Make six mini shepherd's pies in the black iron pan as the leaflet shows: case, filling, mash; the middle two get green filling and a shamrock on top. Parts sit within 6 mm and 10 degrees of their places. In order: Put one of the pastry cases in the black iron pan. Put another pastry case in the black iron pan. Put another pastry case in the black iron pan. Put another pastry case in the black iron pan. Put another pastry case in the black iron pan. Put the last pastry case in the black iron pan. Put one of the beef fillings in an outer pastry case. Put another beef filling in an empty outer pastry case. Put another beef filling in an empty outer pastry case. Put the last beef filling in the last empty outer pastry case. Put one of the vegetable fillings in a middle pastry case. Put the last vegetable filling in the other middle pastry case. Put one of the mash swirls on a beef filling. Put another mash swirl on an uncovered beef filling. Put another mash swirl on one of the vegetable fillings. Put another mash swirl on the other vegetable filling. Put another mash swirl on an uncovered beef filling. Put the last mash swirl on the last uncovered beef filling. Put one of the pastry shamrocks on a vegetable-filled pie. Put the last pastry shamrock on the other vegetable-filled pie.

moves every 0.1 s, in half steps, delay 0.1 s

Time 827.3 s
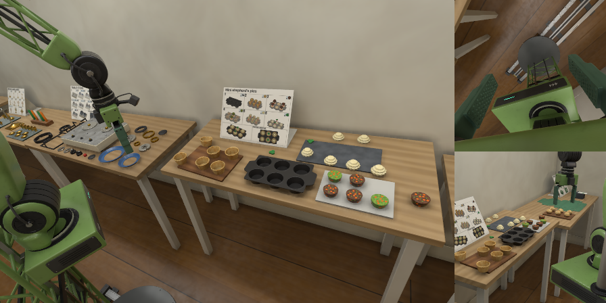C535 R392600423500600500546500411104e325447391

B481536488
B482532489
B485528490
B487525491
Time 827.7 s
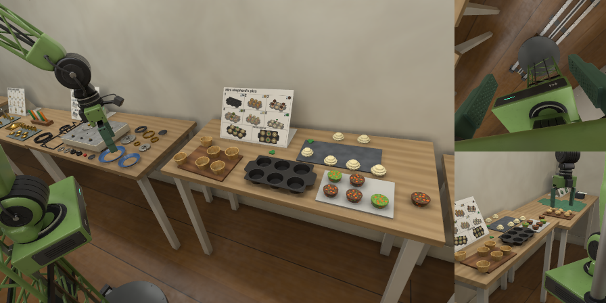C535 R378600427500600500543500410104e311447397

B488521493
B490517494
B493513495
B495509497
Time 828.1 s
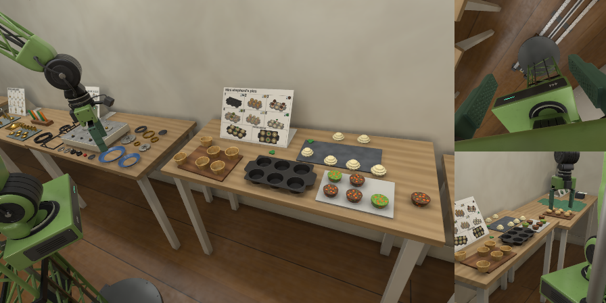C535 R371600430500600500541500409104e303447401

B497505498
hold
hold
hold
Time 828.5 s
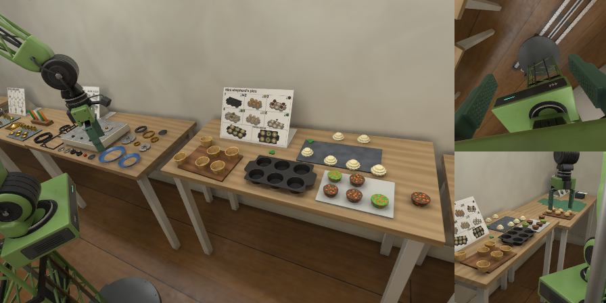C535 R369600431500600500541500409104e302447402

hold
hold
hold
R506516520500500500486
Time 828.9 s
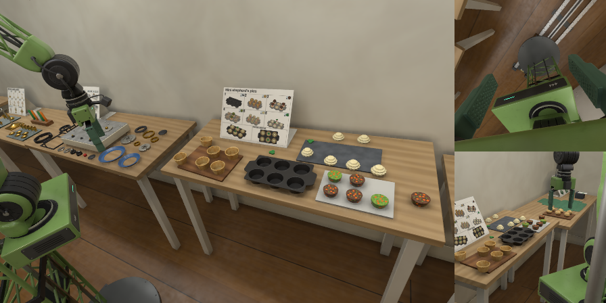C535 R369600431500600500541500409104e302447402

R516534542
R524552563
R523562573
R523568578
